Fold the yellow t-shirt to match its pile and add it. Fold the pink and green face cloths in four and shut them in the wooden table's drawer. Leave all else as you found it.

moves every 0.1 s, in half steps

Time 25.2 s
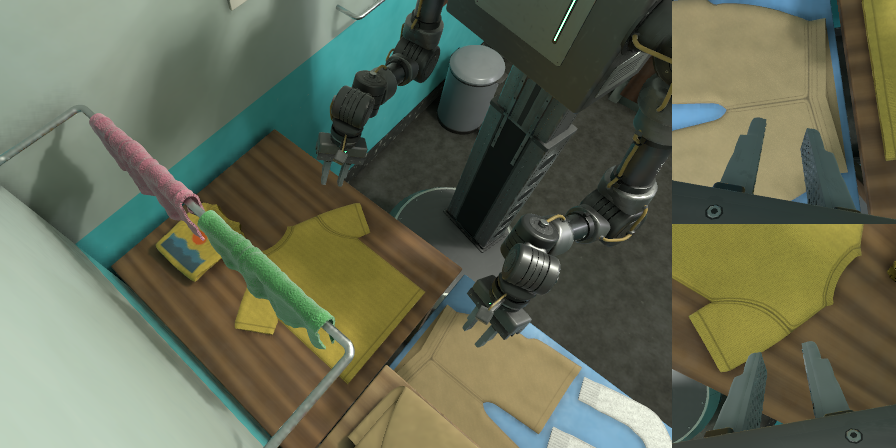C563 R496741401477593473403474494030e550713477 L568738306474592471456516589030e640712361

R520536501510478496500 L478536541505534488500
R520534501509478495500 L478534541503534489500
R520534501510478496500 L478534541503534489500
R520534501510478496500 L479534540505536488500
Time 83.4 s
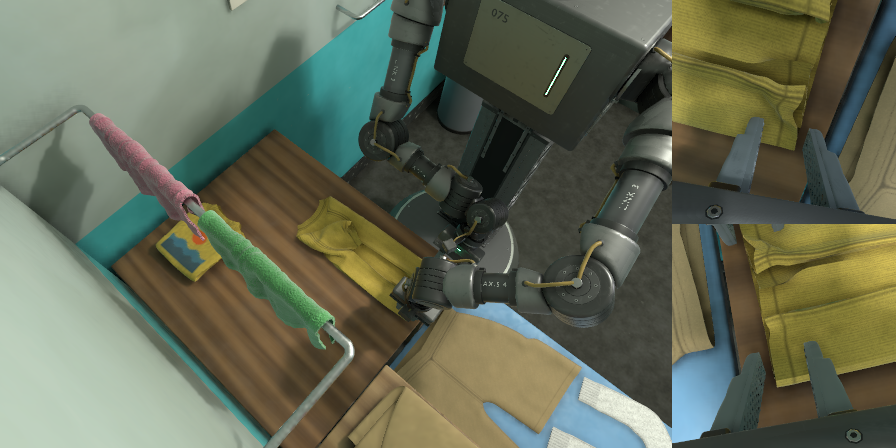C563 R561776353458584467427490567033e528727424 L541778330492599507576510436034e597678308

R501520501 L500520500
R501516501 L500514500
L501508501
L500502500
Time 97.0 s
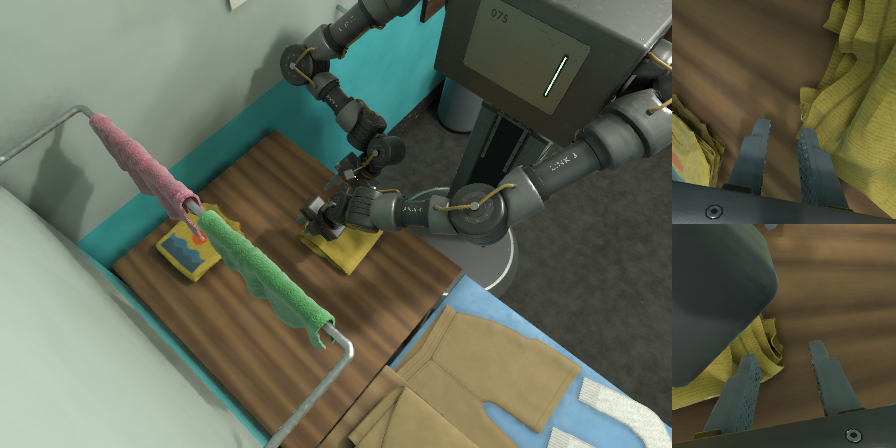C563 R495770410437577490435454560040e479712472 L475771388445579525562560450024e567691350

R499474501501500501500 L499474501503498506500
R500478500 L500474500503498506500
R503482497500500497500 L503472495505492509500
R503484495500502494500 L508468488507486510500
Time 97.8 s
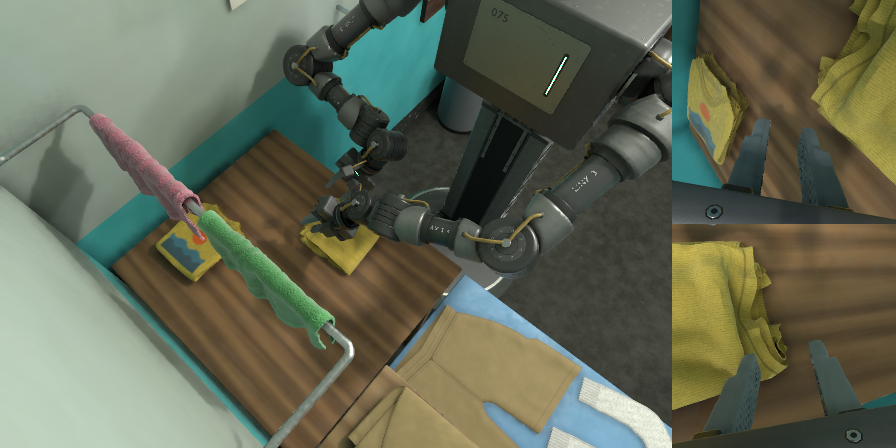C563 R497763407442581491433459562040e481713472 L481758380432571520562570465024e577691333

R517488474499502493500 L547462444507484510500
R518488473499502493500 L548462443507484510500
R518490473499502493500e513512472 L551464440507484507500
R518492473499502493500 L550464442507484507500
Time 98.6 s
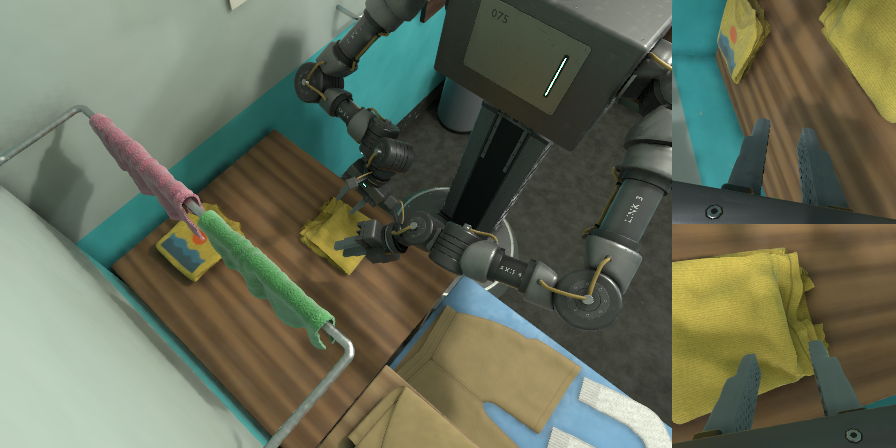C563 R504760395451587492431467564040e488720463 L502743356420559509558581486024e605690309

R514504477500502492500 L542472454502490514500
R514504477500502492500 L544470453502490517500
R513502475500500492500 L542470451502490517500
R515504475500502492500 L544470450503490516500
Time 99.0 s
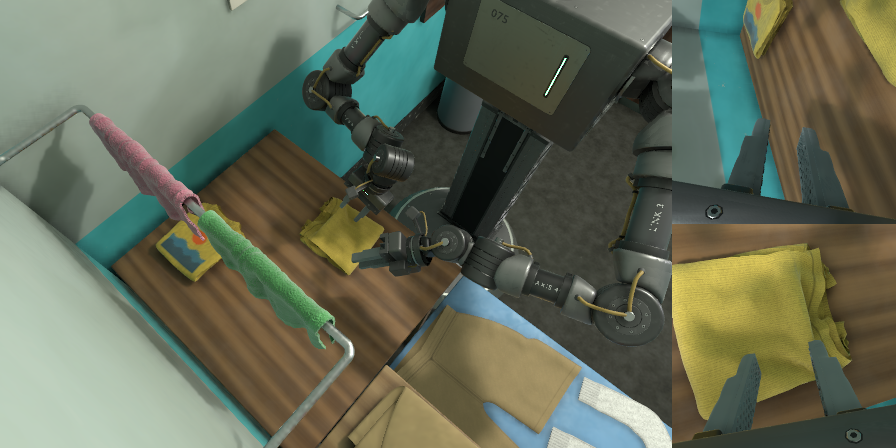C563 R507761390457590493429472565040e493723459 L511736345413549504549587491024e621692303

R514506474500502492500 L544472450502488514500
R513506472499502490500 L545474451501488516500e571502490
R513508472499502490500 L545474451502490517500
R514508474502502490500 L547474450503490516500
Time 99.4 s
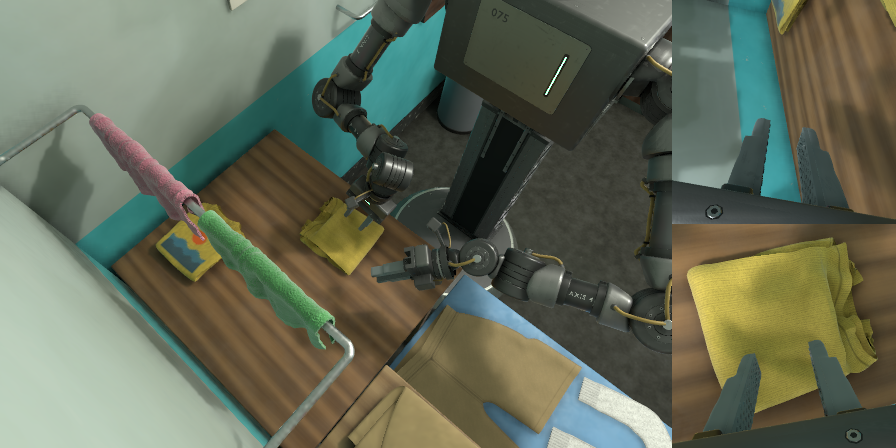C563 R510762384464593494429477566040e499726456 L520731335408539498539592496024e636692301

R513510472502500490500 L548474449503490516500
R511510471500500492500 L548474449502490517500
R513512472500502492500 L548474449502488517500
R513514472500502492500 L549476450502488514500
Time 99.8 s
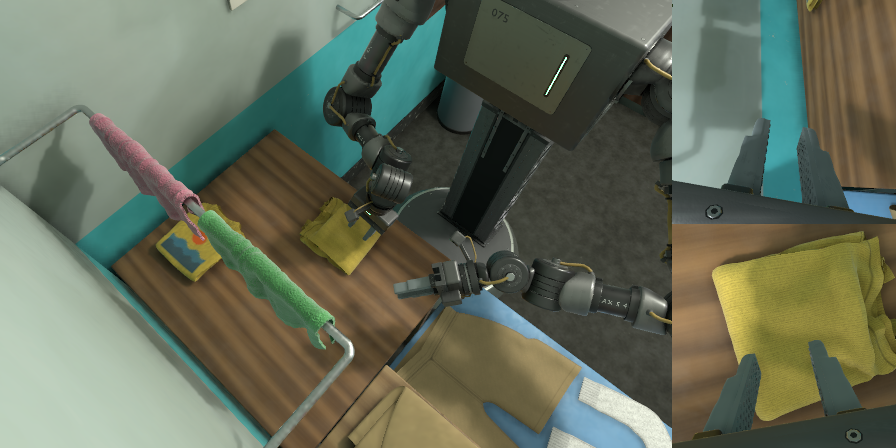C563 R512765378470595495428481566040e506729451 L531725324405529491529596501024e651693301

R511516471500502492500 L549478450503490516500e561490502
R511516471500502492500 L546480453503490516500
R508510482 L530488470501494510500
R503502495499500499500
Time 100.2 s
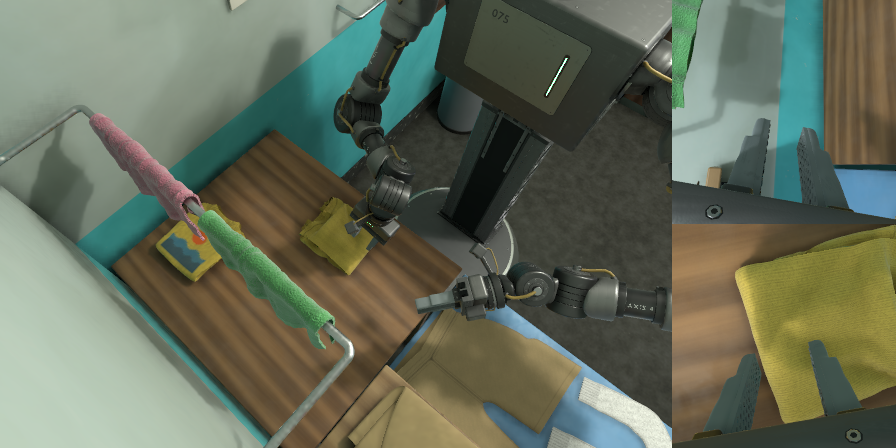C563 R515767373475597496427484567040e512731447 L539722316403521486520598504024e662691301

hold
hold
hold
hold
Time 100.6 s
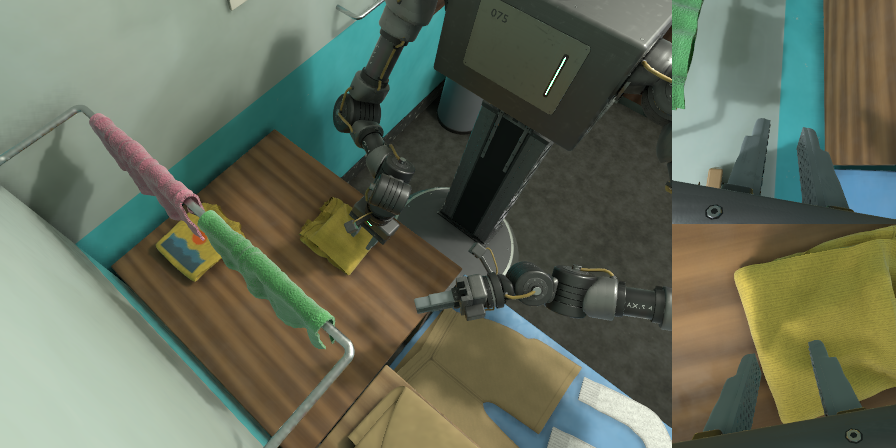C563 R514767374475597495427484567040e512731447 L538722316403521486520598504024e662691301

R501508499501500499500 L501500499
R501518499
R503526497501500499500
R504530496503500497500
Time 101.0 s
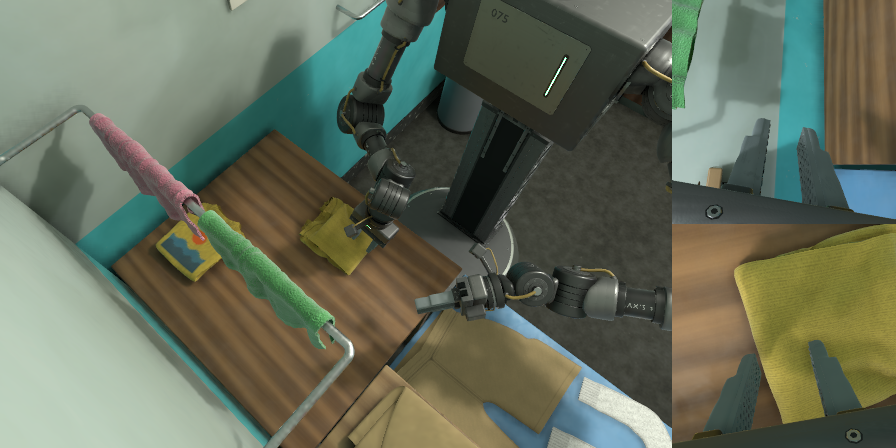C563 R515771373476597497427484567040e514732447 L538722316403521486520598504024e662691301

R504534496503502497500
R504532496503502497500
R503528497
R503522497501500499500
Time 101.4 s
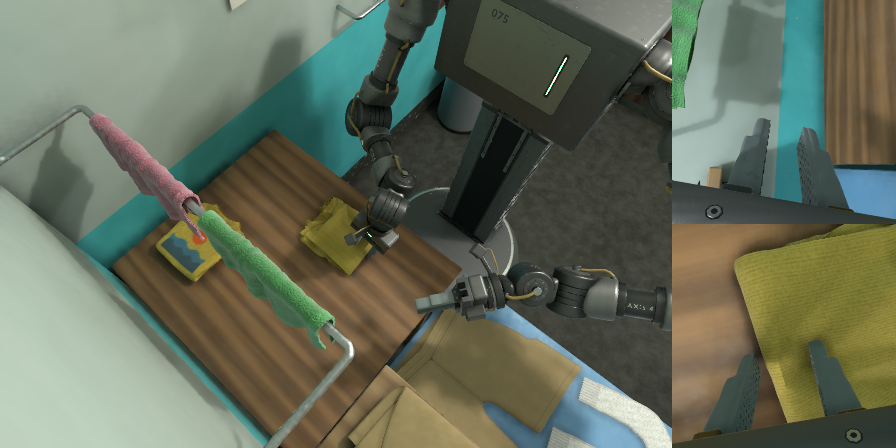C563 R515778372478597499428484567040e519734447 L538722316403521486520598504024e662691301

hold
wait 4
R499500501
hold
hold
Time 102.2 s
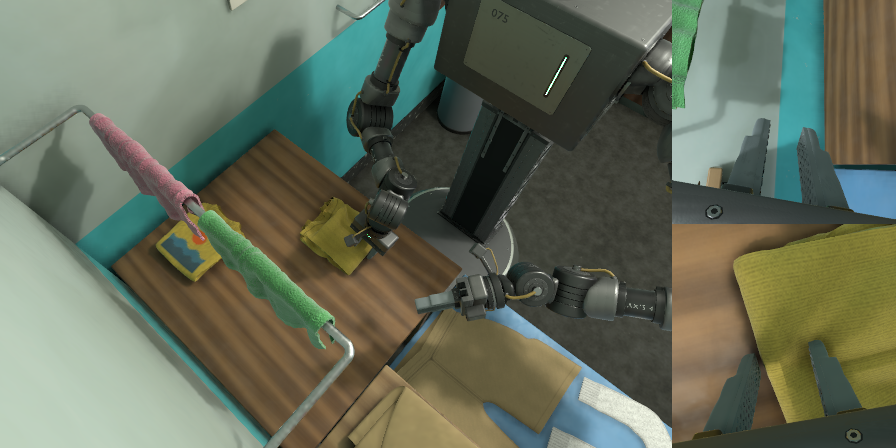C563 R515779372478597499428484567040e520735447 L538722316403521486520598504024e662691301

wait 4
R500504500
R499506501
R499506501
R497504500
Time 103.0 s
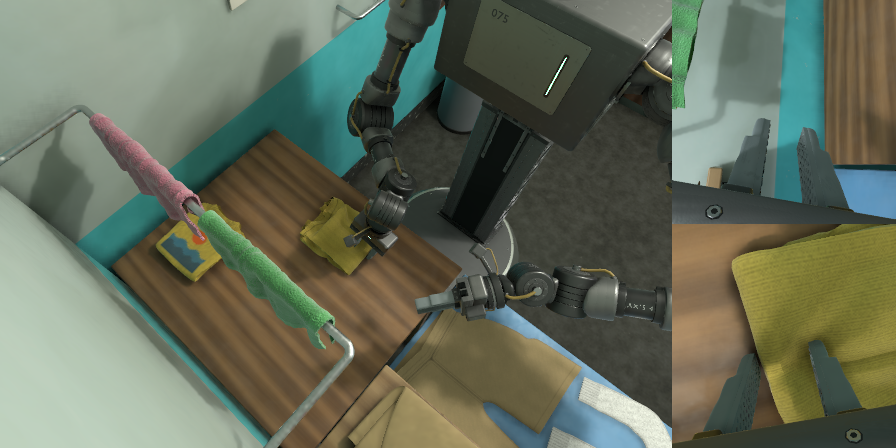C563 R515780372478597499428484567040e521735447 L538722316403521486520598504024e662691301

R499504499
R500506500
R500506500
hold
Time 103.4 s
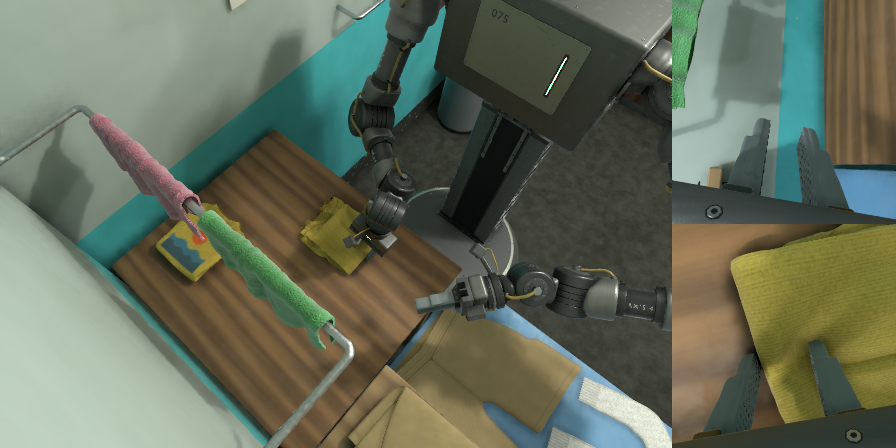C563 R515780372478597499428484567040e521735447 L538722316403521486520598504024e662691301

R499504501
hold
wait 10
R500504500499500499490
hold
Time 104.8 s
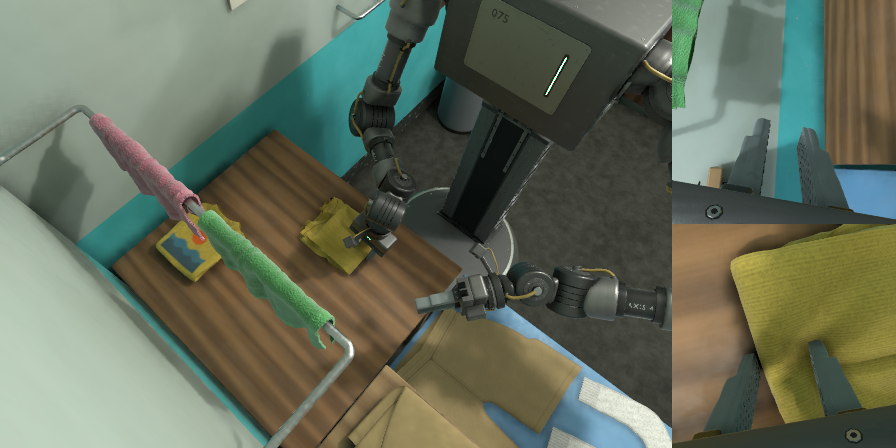C563 R515781372478598499428484567040e521735447 L538722316403521486520598504024e662691301

hold
hold
hold
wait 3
R500504500500500500490
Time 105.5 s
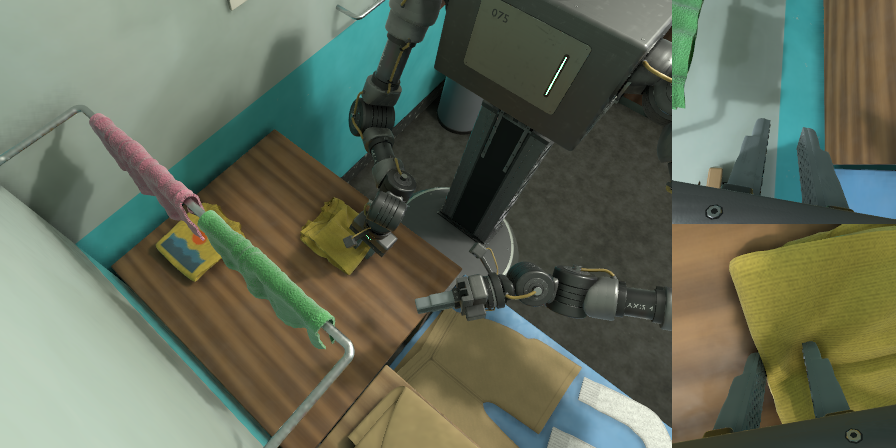C563 R515781372478597499428484567031e521735447 L538722316403521486520598503024e662691301

hold
hold
hold
R500504500499500499497
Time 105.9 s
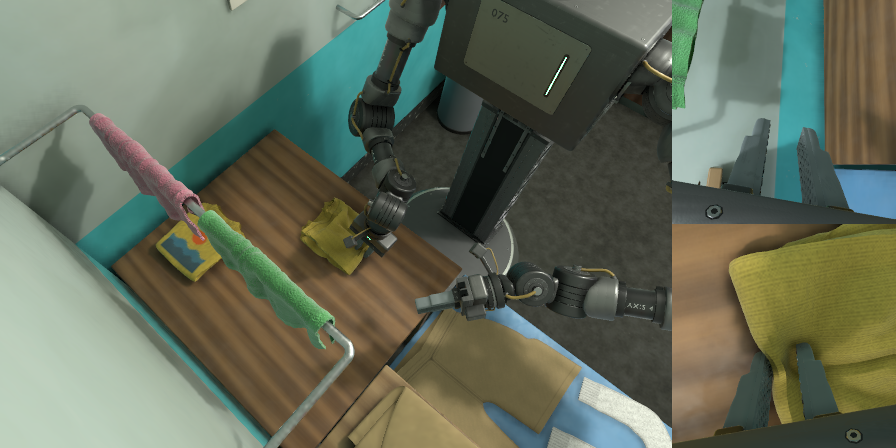C563 R515781372477597499428484567019e521735447 L538722316403521486520598504024e662691301

hold
hold
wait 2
R500504500501500499491
R500504500501500499491
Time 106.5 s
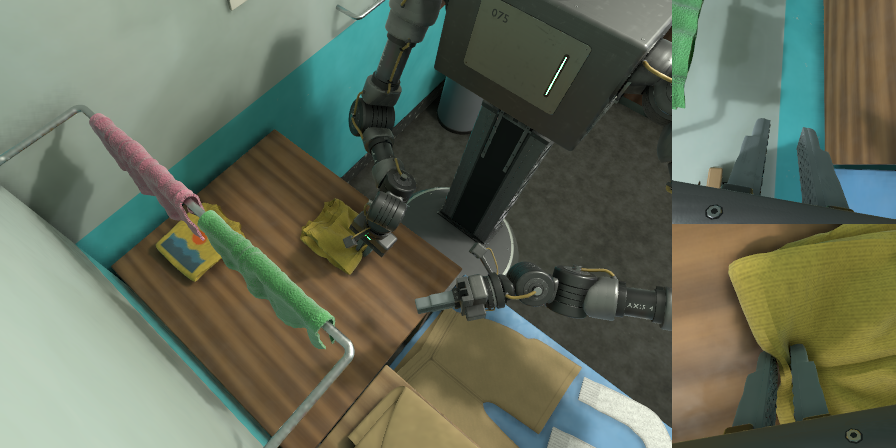C563 R515781372478597499428484567010e522735447 L538722316403521486520598503024e662691301

R500504500500500500495
R500504500499500499495
R499504501
R499504501500500500500
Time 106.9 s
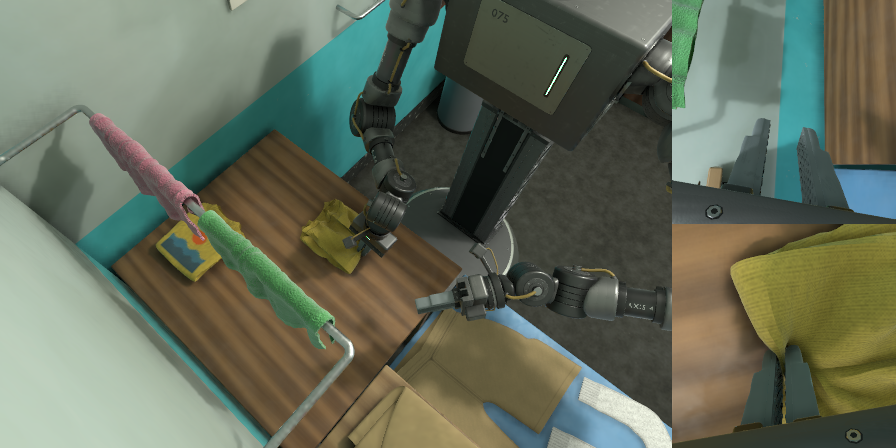C563 R515781372478598499427485567005e522735447 L538722316403521486520598504024e662691301

hold
hold
R499504501500500500490
hold
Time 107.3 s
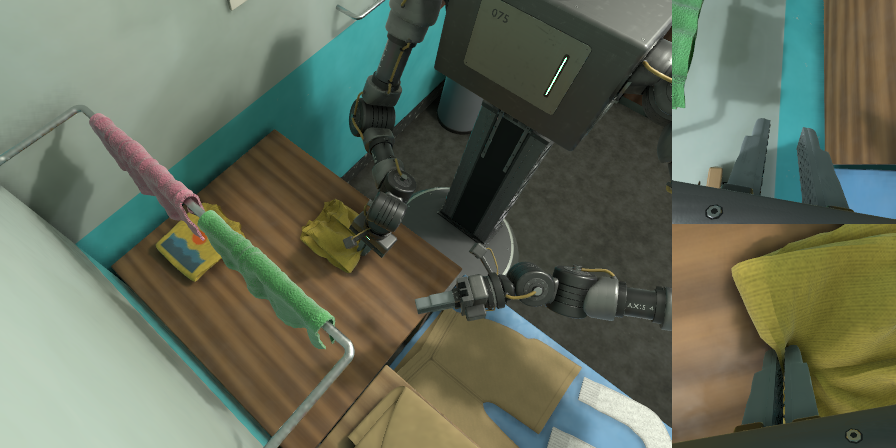C563 R515781372478597499427484567004e522735447 L538722316403521486520598504024e662691301

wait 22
R500500500
Re511506509
hold
Re519510512
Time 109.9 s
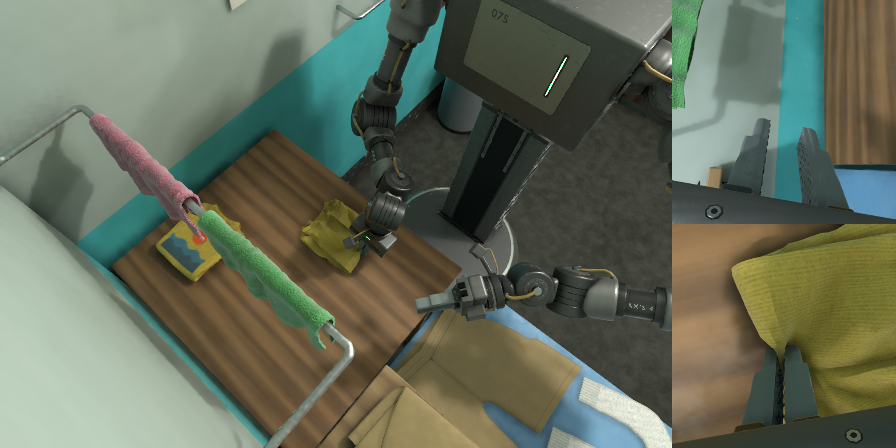C563 R515781372478597499427484567004e523736448 L538722316403521486520598504024e662691301

hold
Re522508510
hold
R499498501499500499500e519506507
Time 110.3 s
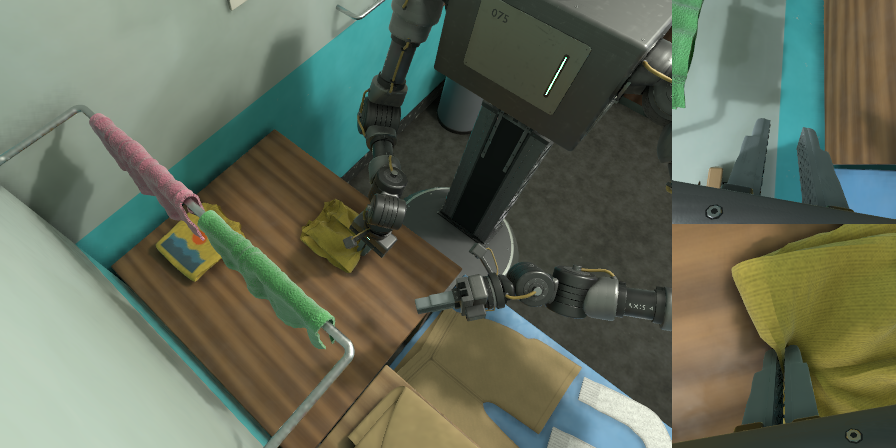C563 R515781372478598499428484567004e527737450 L538722316403521486520598504024e662691301

R496490501497500497500e515506505
R493478504496500496500e514506506
R490466507495500494500e511504506
R485460511495500494500
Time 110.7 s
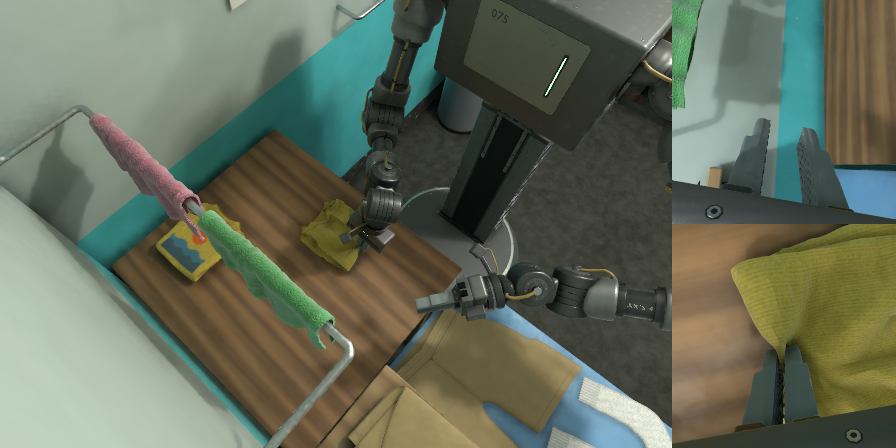C563 R513776373481598496427488567004e530739451 L538722316403521486520598504024e662691301

R482460510495500494500
R479464513495500494500
R478466514495500494500
R475468517495500494500
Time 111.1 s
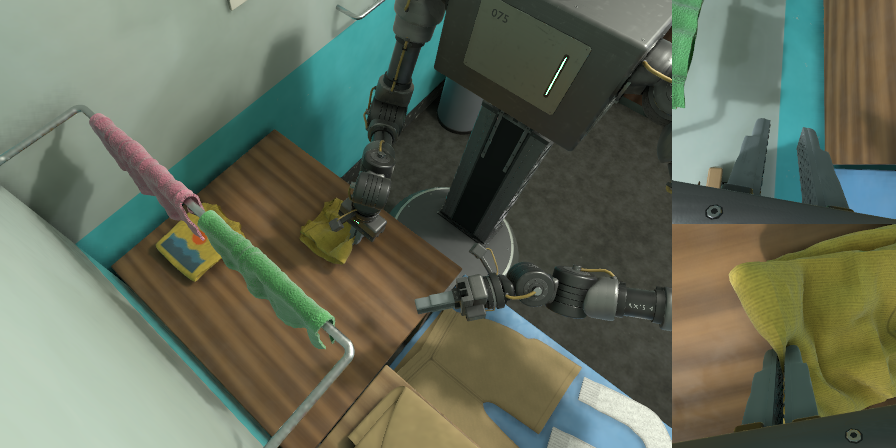C563 R509768376486599492427495568004e532739452 L538722316403521486520598504024e662691301

R472470517495500494500
R475478517496500496500
R481484512497500497500
R490492507
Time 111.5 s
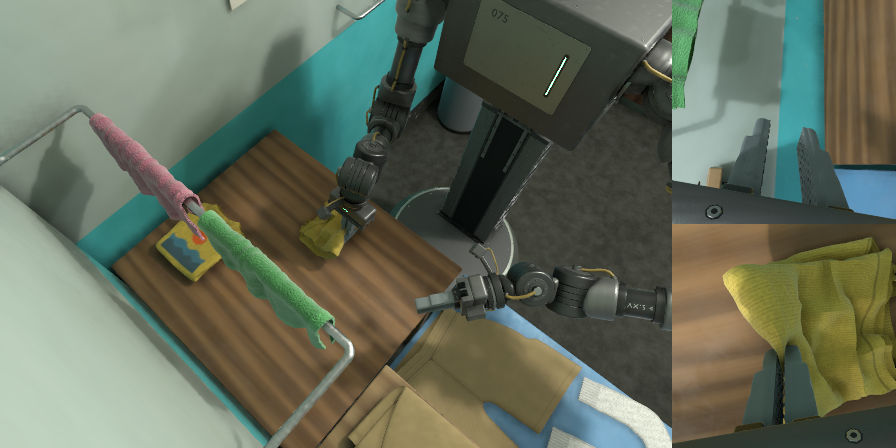C563 R504763379489599489426500568004e534740452 L538722316403521486520598504024e662691301

R496496501499500499500
hold
hold
R501500501
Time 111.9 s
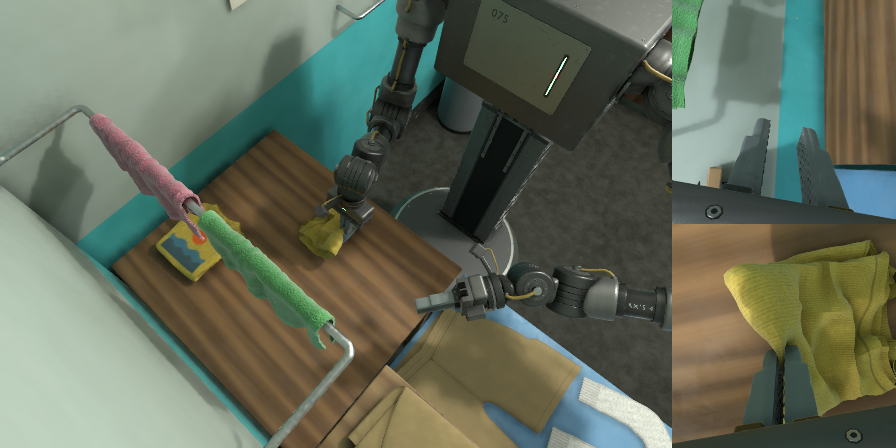C563 R504763379490599488426501568004e535740452 L538722316403521486520598504024e662691301

hold
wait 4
R500496500
R500490500e500490500 L500502500e498496504
R500482500e500480500 Le497492505
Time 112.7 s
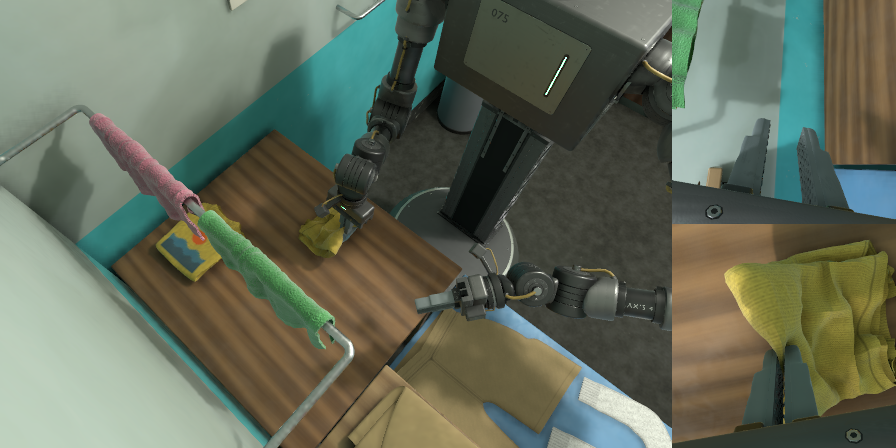C563 R504762379490599488426500568004e535739452 L538722316403521486520598504024e662691301

R500476500e501474501 Le495488507
R500474500e501472501 Le495488507
R500468500e500468500 Le495486510
R500464500e500462500 Le494484511
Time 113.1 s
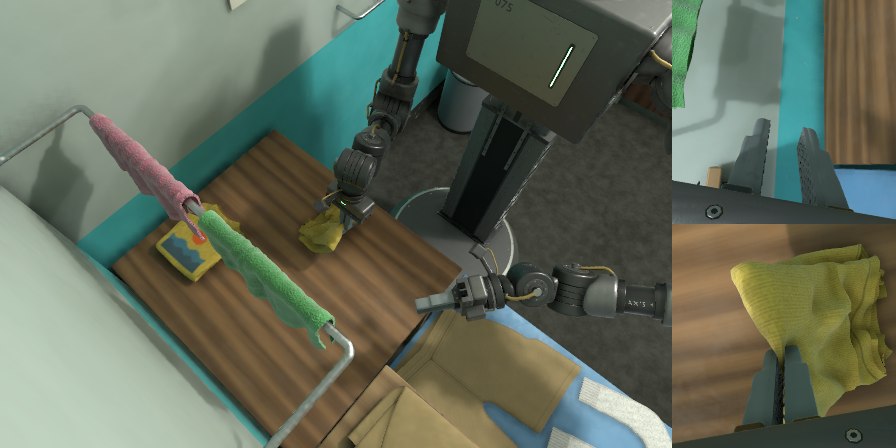C563 R504756379490599488426501568004e535733452 L538722316403521486520598504024e662688303

R500460500e500460500 Le494480511
R500458500e500458500 Le494480511
R500456500e500458500 Le492480512
R500456500e500458500 Le492480512
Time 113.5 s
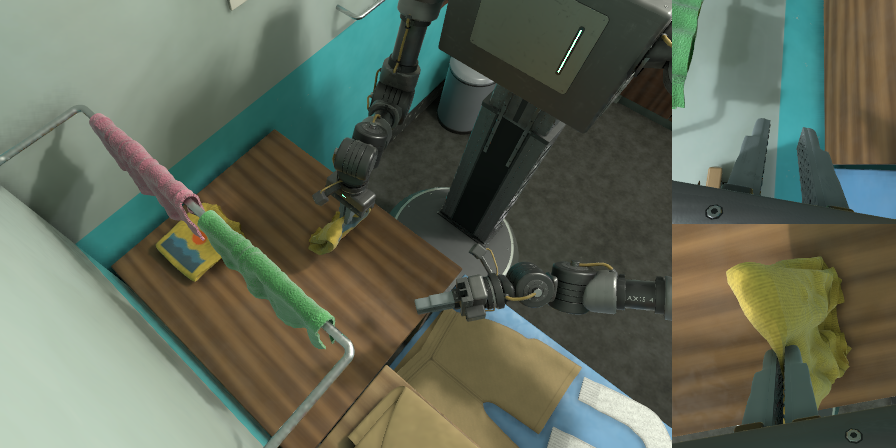C563 R504747379490599488426501568004e534724452 L538722316403521486520598504024e660683305

R500458500e500458500 Le492480512
R500460500e501458501 Le492478512
R501464501e501460501 Le491480511
R501468501e501466501 Le492482510
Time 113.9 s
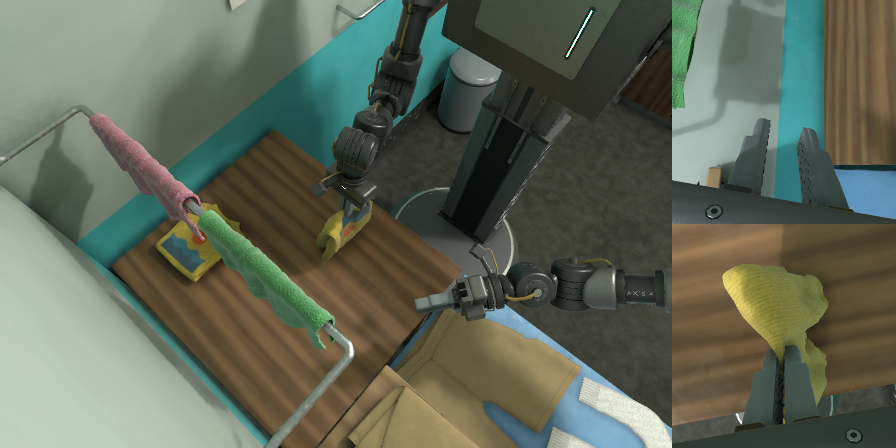C563 R504739379490599488426501568004e535715452 L538722316403521486520598504024e659679308

R499472501e500472500 L500498500e494486508
R499476501e501476499 Le495488507
R500482500e501482499
R501488499e500490500
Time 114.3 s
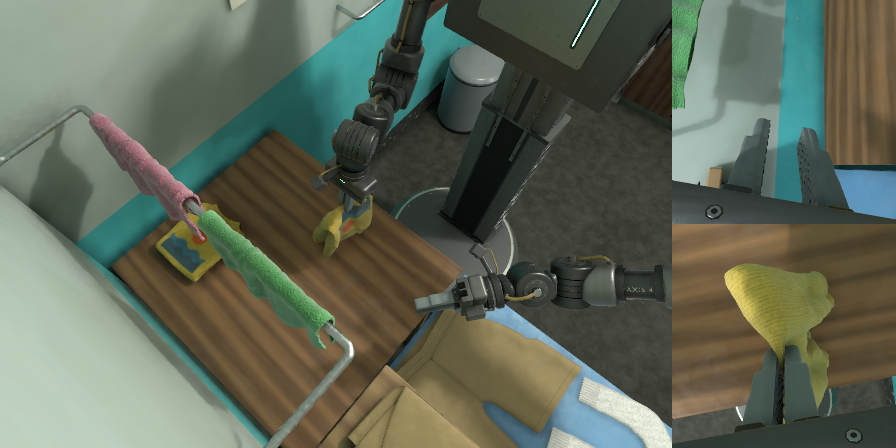C563 R504734379490599488426501568004e535710452 L538722316403521486520598504024e657676310

Re500496500
hold
hold
hold
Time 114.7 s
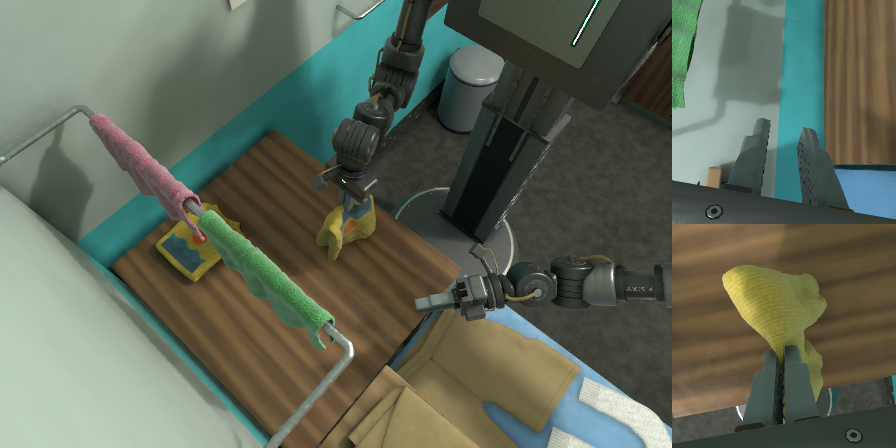C563 R504733379490599488426501568004e535710452 L538722316403521486520598504024e657676310

hold
hold
hold
hold
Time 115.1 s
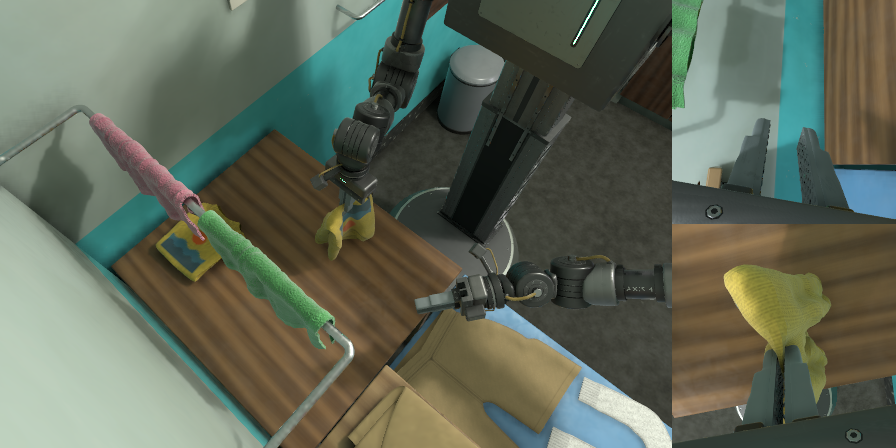C563 R504733379490599488426501568004e535710452 L538722316403521486520598504024e657676310

hold
hold
hold
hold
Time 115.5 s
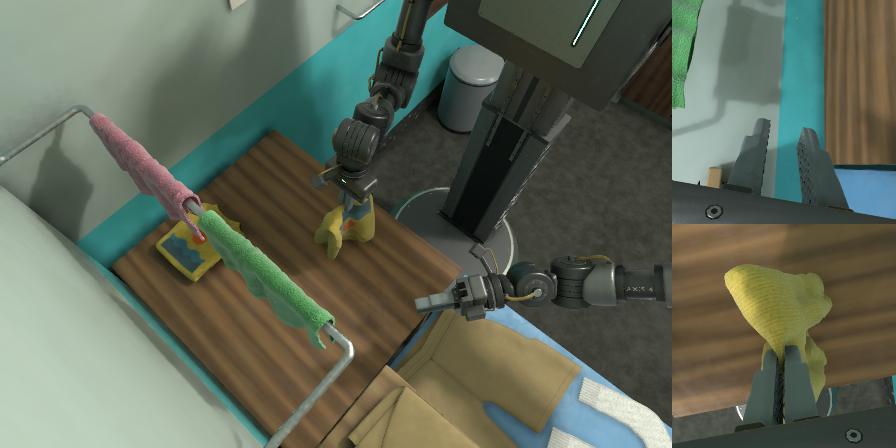C563 R504733379490599488426501568004e535710452 L538722316403521486520598504024e657676310

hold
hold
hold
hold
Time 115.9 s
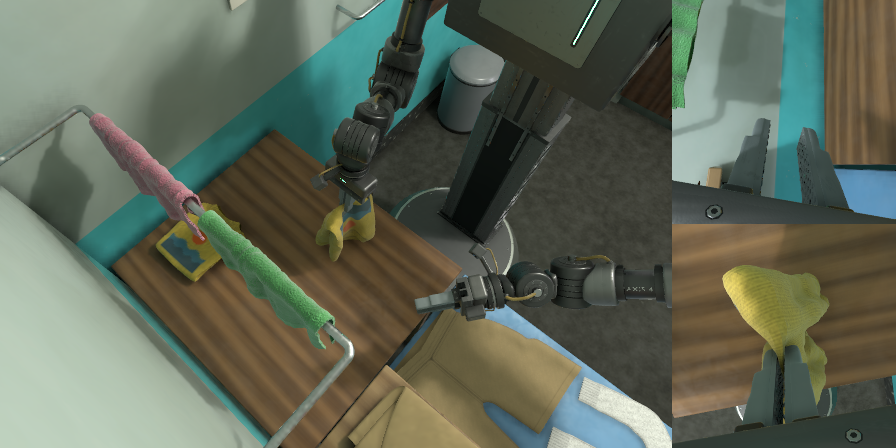C563 R504733379490599488426501568004e535710452 L538722316403521486520598504024e657676310

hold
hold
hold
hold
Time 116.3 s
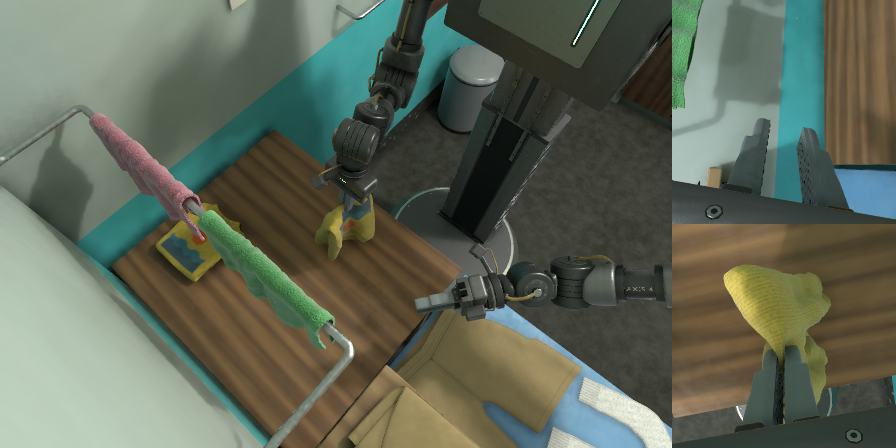C563 R504733379490599488426501568004e535710452 L538722316403521486520598504024e657676310

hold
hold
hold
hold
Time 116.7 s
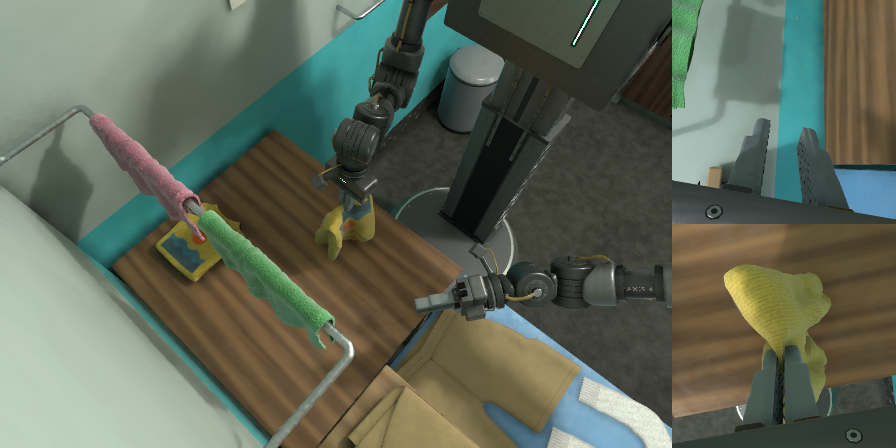C563 R504733379490599488426501568004e535710452 L538722316403521486520598504024e657676310

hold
R493498498499500501500
R486498494498498504500
R479496492498494504500
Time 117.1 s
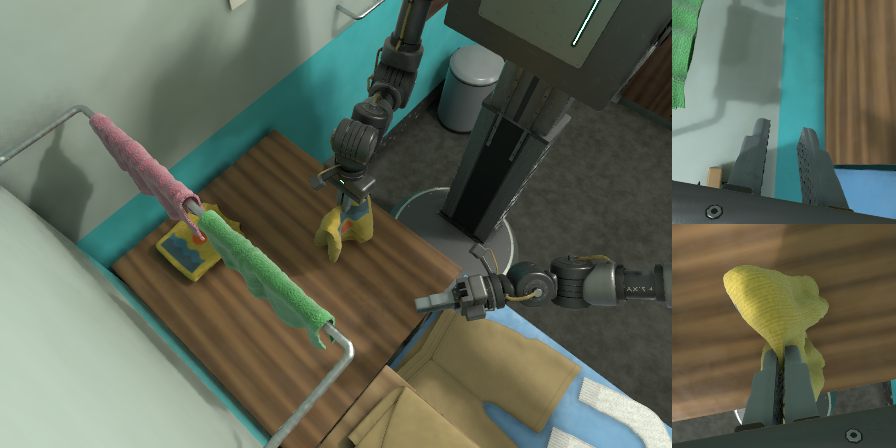C563 R502733378488599488426500567004e534710452 L538722316403521486520598504024e657676310

R475494487497492505500
R470494484495492507500e498496489
R464494484494490508500e495496488
R461492484494488508500
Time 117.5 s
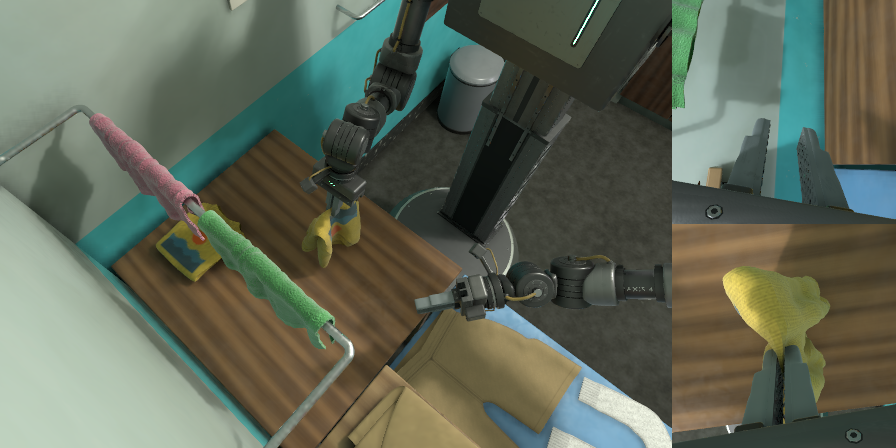C563 R495732375485597483421498561004e533709450 L538722316403521486520598504024e657676310

R457492485494486511500
R457490491495484512500
R458490498497482511500
R460490501501478510500
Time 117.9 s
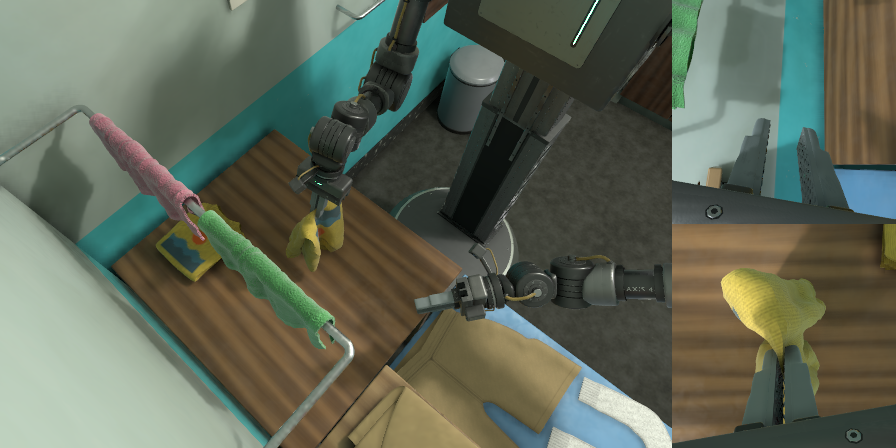C563 R486730374479595478414493551004e530708449 L538722316403521486520598504024e657676310

R463492504502478511500
R463492507504478510500
R461492508504478510500
R461490508502478509500
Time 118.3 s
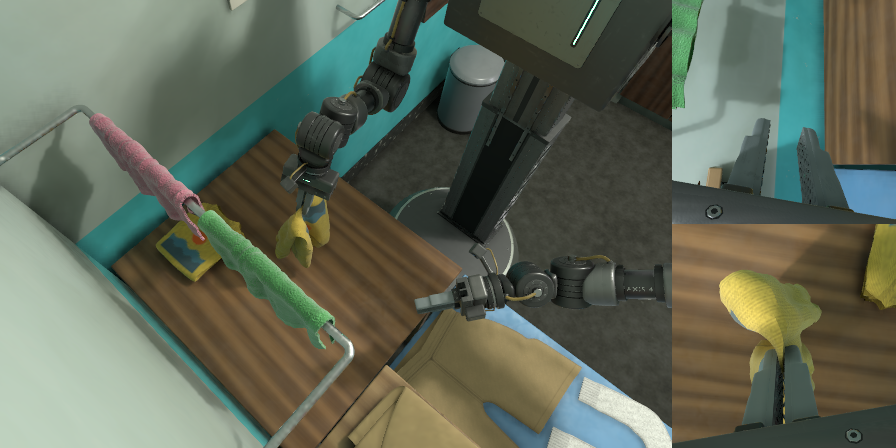C563 R478728375476594477408485536004e528707448 L538722316403521486520598504024e657676310

R461492511504476510500
R464492514504476510500
R465492515504478510500
R465492515504478510500
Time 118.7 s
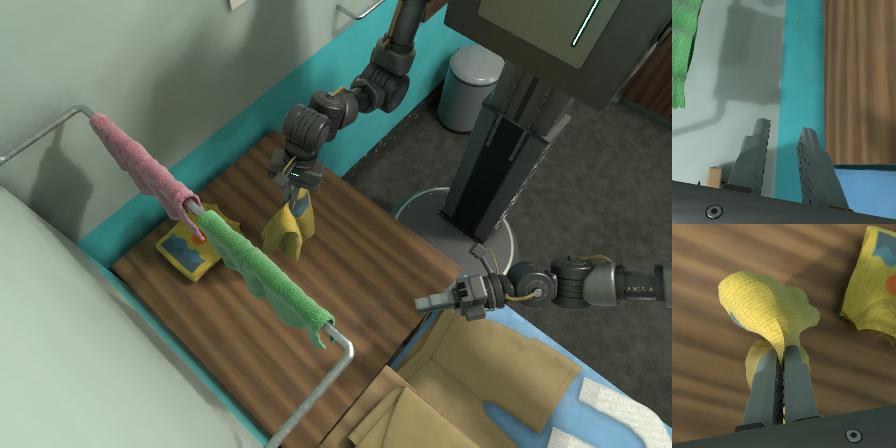C563 R470726378474593475404478520004e527707448 L538722316403521486520598504024e657676310

R467494517504478510500
R466494519504478510500
R468494521504478510500
R469494522504476510500
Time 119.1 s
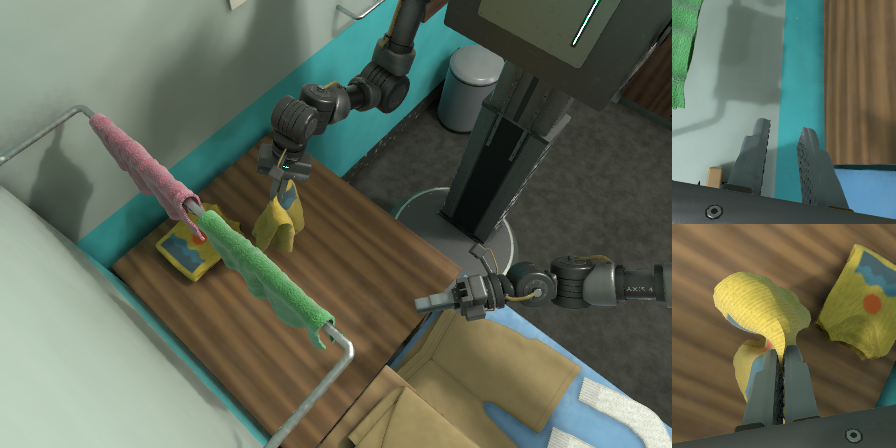C563 R463725382471592473404471503004e527707448 L538722316403521486520598504024e657676310

R470494524502476511500
R470494524502478511500
R470494527504478510500
R469494528502478509500
